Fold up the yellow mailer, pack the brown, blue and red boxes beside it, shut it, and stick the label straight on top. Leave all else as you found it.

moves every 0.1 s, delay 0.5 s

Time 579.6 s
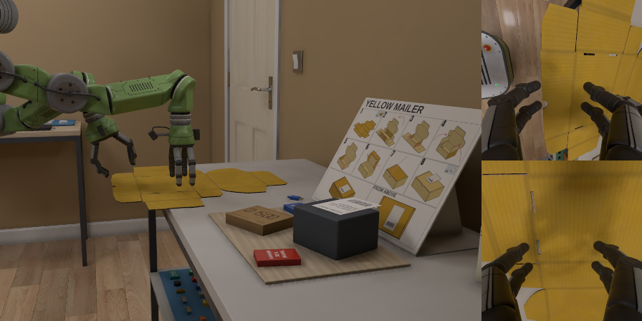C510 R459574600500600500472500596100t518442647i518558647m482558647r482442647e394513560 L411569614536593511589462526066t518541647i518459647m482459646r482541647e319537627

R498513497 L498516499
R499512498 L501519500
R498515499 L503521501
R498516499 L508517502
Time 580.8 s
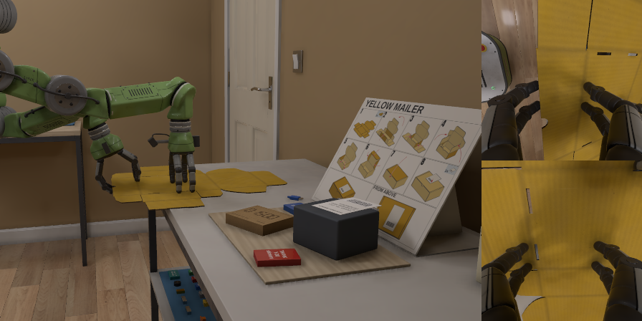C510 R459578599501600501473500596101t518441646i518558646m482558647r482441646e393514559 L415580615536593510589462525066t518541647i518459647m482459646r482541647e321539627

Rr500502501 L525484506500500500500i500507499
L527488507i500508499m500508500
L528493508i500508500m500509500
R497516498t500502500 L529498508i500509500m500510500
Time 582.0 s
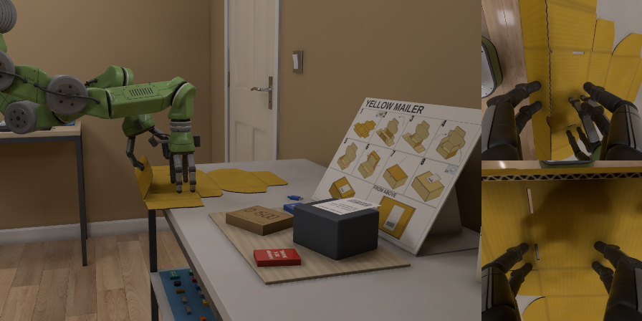C510 R460578599501600501474500596100t519442646i518558646m482558647r482442646e394514560 L438567621535593510590463525064t518541647i518460646m482459647r482541647e345534624

L483490495
L477483493i500503500
L476479493i500501500m500503500
Rr500502501 L477476493i500500499m500501500
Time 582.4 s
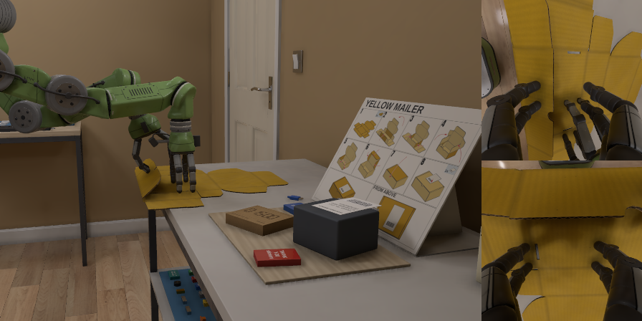C510 R460578599501600501474500597099t518443647i518558647m482558647r482442647e394514560 L440567622535593510590463525066t518541647i518459647m482458647r482541647e346533624

Ri500500501 L479476493i500497499
Ri500500501 L487484496i500496500m500499500
Ri500499500 L495494499m500496500
Ri500500499 Li500498500m500495500
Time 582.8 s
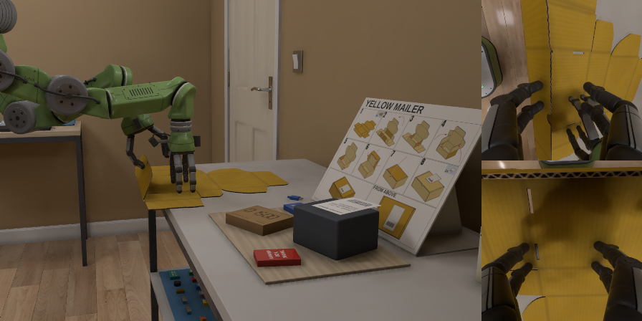C510 R460578599501600501474500597100t518442647i518558647m482558647r482442647e394514560 L433562620536593510589462525062t518541647i518463647m482463647r482541647e340534624

Ri500500499r500502501 L501501500
Ri500500501
Ri500500501
Rr500503501 L502501499
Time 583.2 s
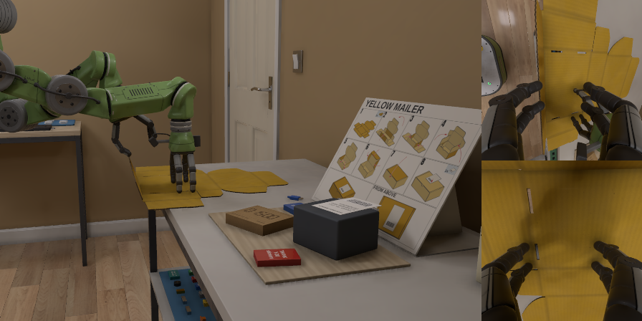C510 R460578599501600501474499597100t518442647i518558647m482558647r482442647e394514560 L425554618537592510589462525064t518541647i518461647m482464647r482541647e336533624

Rm500501501 L503502499
L503502500
Ri500500502
Rr500503501
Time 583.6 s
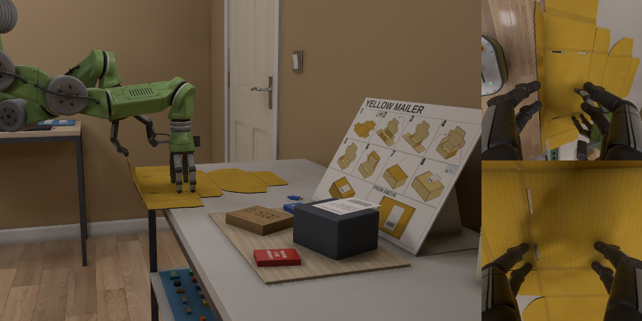C510 R460578599501600500474500597100t519442647i518558646m482558646r482441646e394514560 L425554618536593510589462525065t518541647i518459647m482459647r482541647e336533624

hold
Rm500501500 L499501504499496501500t500504500i500496500m500496500r500504500
Rt500499500 L490502517495482504500t500509500i500490500m500490500r500509500
Rr500503501 L482504531491469508500t500514500i500485500m500485500r500515500
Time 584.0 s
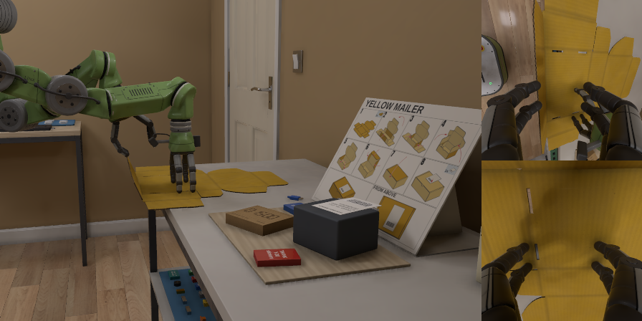C510 R460578599501600501474500597100t519442647i518558646m482558647r482442646e393514560 L426554618536593510589462525065t518541647i518459646m482459647r482541647e337533624

Rm500500499 L478504537489462509500t500514500i500486500m500486500r500514500
L478504538489461510500t500509500
L477504538489461510500
L477504539489462510500
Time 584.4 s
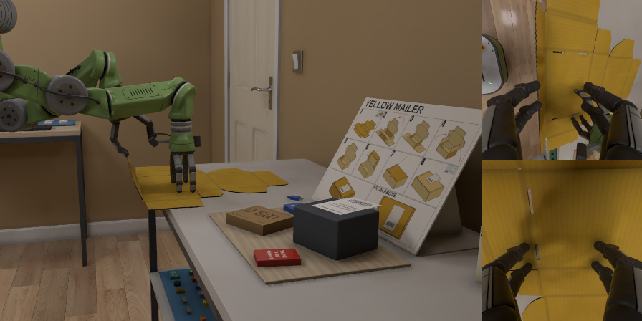C510 R460578599501600501474499597100t519443647i518558647m482558647r482442646e394514560 L424555620533594511587465535073t518545647i518456647m482456647r482544647e336532624

L477504538489462509500
Rt499499500i500499500 L478503538490461510500
L478504538490461510500
L479505537490463509500
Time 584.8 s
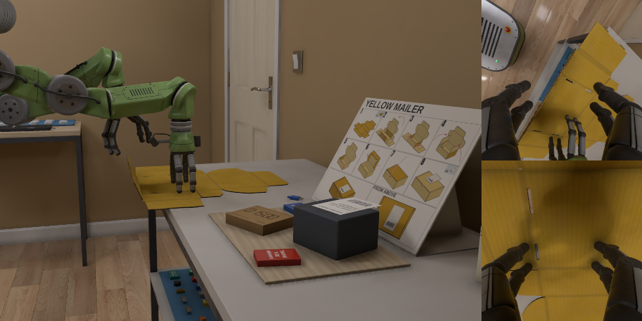C510 R460578599501600501474499597100t519442647i518558647m482558646r482442646e394514560 L414556635515598509559484579099t518558647i518443647m482443647r482557647e335526628

L481510532491469508500
Rt500499500r500504502e497506499 L486518524493476506500e499488506
Rm500500501 L493529512497487503500
Ri500499502 L501536504
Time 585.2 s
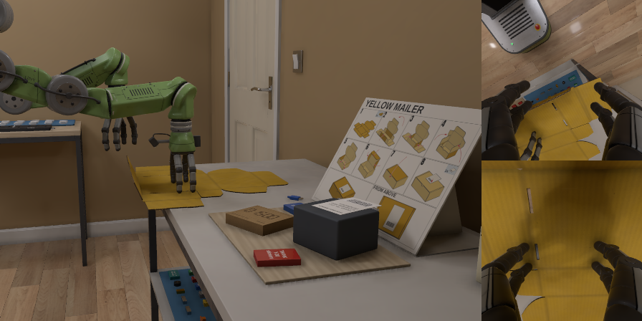C510 R460578599501600500474500597100t518442647i518558646m482558646r482441646e394514560 L404557651500600497509503600100t518558647i518442647m482442647r482558647e334518631

Rr500505502 L508535500
L515527500
L524516502
Rt500501500 L531506504
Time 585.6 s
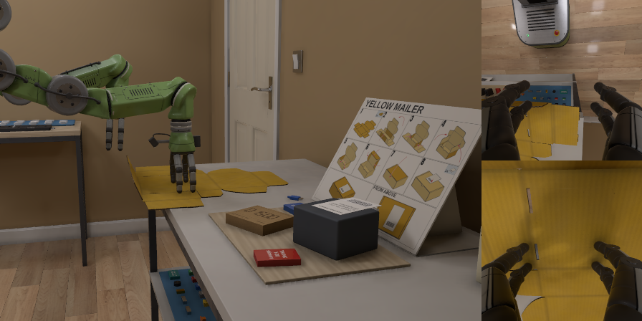C510 R460578599501600500474500597101t518441646i518558646m482558646r482441646e394514560 L397564661495599485474513596100t518558647i518442647m482442647r482558647e333514634

L534500504
L534500501
L533500495
Rm500500499 L531500488
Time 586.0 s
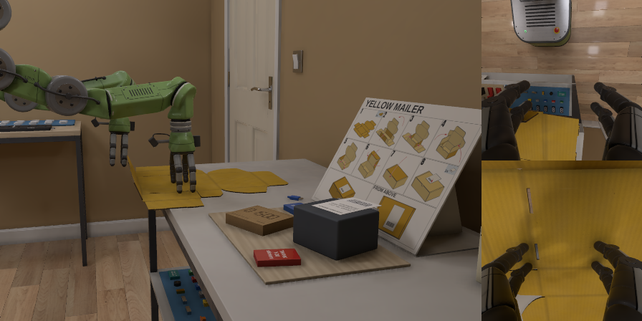C510 R460578599501600501474500597101t518441647i518558647m482558647r482441647e394514560 L402576661495599486474513596100t518558647i518442647m482442647r482558647e337519636

L527500480
Rr500505501 L521500475
L514501470
L509501467
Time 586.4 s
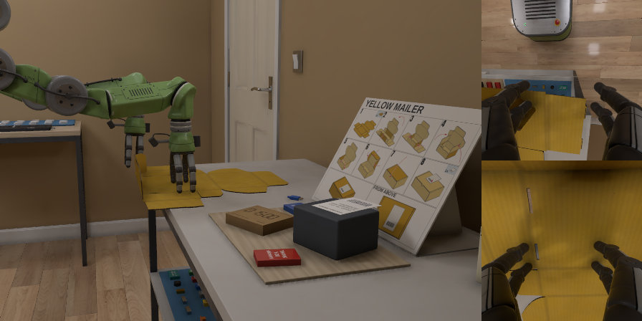C510 R460578599501600501474500597100t518442646i518558647m482558647r482441647e394514559 L415576662495599486474512596100t518558647i518442647m482442647r482558647e349517640

L505501466
Rr500506502 L504501468i500495499
Ri500499501 L507501471
L512501474i500495499
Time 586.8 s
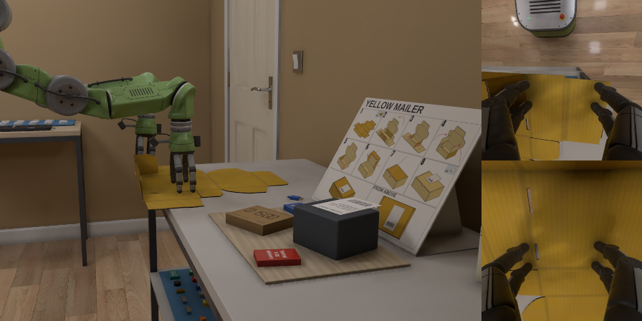C510 R460578599501600501474500596100t518442646i518558647m482558646r482441646e394514560 L424575652495599486474512596097t518558647i518445647m482442647r482558647e354516638

L517501477
L519501482503500499500
L517502490509500497500i500499500
L513505497513500495500i500501501
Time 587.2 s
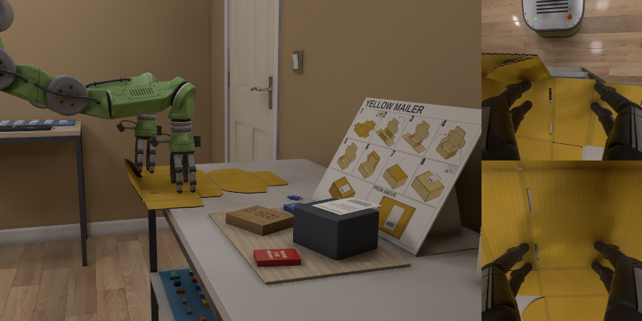C510 R460578599501600501474500596100t518442646i518558647m482558646r482442646e394514560 L426575639495599486474512596099t518558647i518443647m482442647r482558647e354516633

L507508500509501496500i500502501
L502511500e497509497
Rt501500500 L501512501e498508500
Rr500506502 L500512500i500501500e499506500
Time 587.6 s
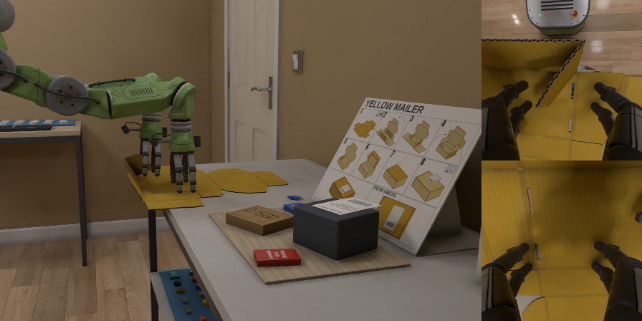C510 R460578599501600500474500596100t518442646i518559646m482558646r482442646e394514560 L432576632497600492474507596102t518558647i518440646m482442647r482558647e358515630

L500512501e499504500
Ri500498501e498502499 L500512501500499501500
Rt499500500
Li500502501
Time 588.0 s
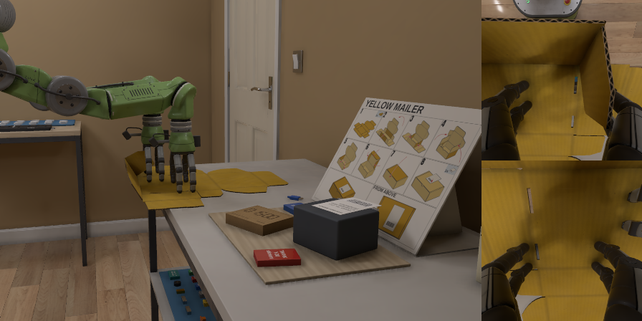C510 R460578599501600501474500597100t518442646i518559646m482558646r482442646e394515560 L434578632501600500475500597101t518558647i518441647m482442647r482558646e357518629

R497514498t499504500i500495501m500495501r500506501
R497507498t500509500i500490500m500489500r500510500 Lr500499501
R499499496500499501500t500512500i500487500m500487500r500512500
R509490491504499500500r500512500 Li500503501
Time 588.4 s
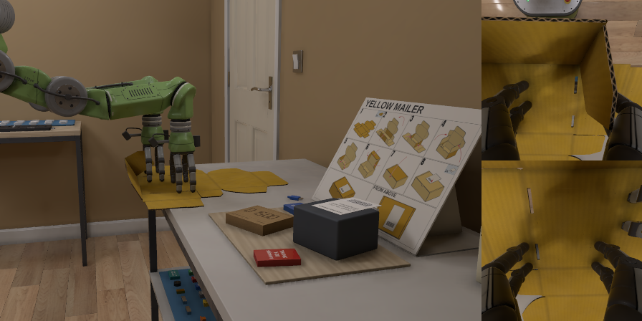C510 R460578599502600501474500597101t519442646i518559646m482558646r482442647e394514560 L434578632501600500475500597101t518558647i518441646m482442646r482558646e357518629

R521481487508499498500t500506500i500494500r500505500 L499512500500500500500
R529475482510500496500t500496500i500496500m500496500r500503500 L498512500502500496500
R532475479511500496500t500510500i500473497m500473497r500526497 L497512501503500492500
R534475477512499495500t500497500i500498500m500499500r500502500 L496512501504500489500t499499500i500504501r500498501
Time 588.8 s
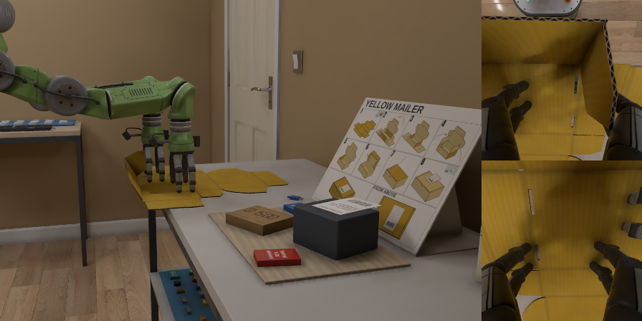C510 R459578598501600500473500596087t518450646i518552646m482550646r482448646e393515559 L434578632501600500475500597101t519558647i518441646m482442646r482558646e357518629

R534475477513499495500t500502500r500498500 L497513500504499489500
R534476478512500495500t500499500i500511501m500512501r500490501 L497513501503499490500r500498501
R531484481511500496500t500501500i500506500m500507500r500495500 L498513501503500491500i500504502
R521507489i500502500r500498500 L498513501502500494500t499498501i500505502
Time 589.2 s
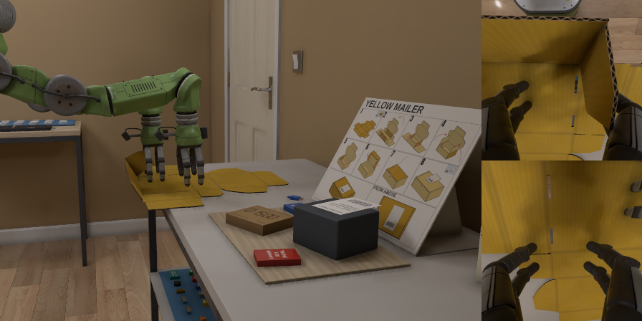C510 R469569592505599513473489596072t518454647i518541646m482539646r482458646e396513553 L434578632507600502475500597102t519558646i518441646m482442647r482559646e354519628

R510527498502500499500 L499513501501500496500
R505532503 Li500505502
R504525506 L500513502r500497501
R502518507 Li500505502
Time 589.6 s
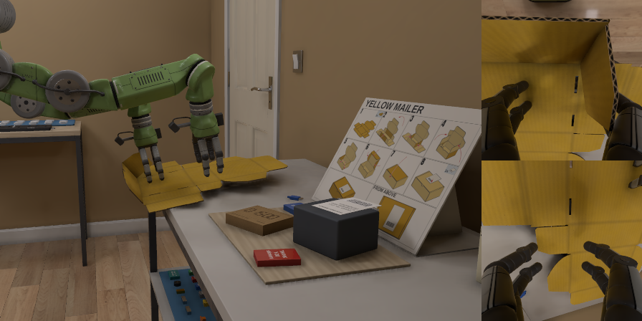C510 R483559583511595530471474592071t518456647i518543646m482542646r482458647e402510546 L434578632522597506475500597102t518559646i518441646m482442647r482559647e344524627

R501511508
R499506510 Lt500498501i500506503r500497501
R498499512
R496489509 Lr500496501
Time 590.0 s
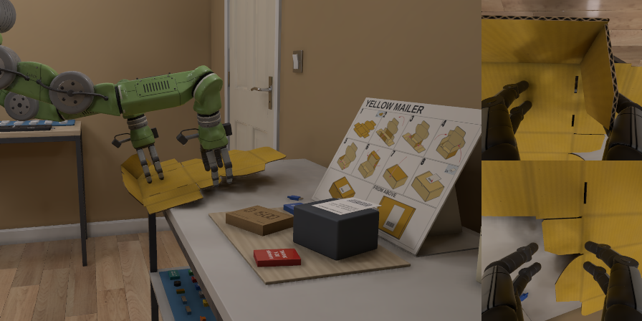C510 R486569583512594532470473591072t518456647i518544646m482544646r482457647e404512545 L433578632525597507475499597102t518559646i518441646m482442647r482559647e342525627

R495481507 Lt500497500i500506502
R494479509498500499500 L501514502500500501500
R495483512497501499500t500504500 L501514502500500503500i500507501
R496490516496501497500 L501513502499500506500
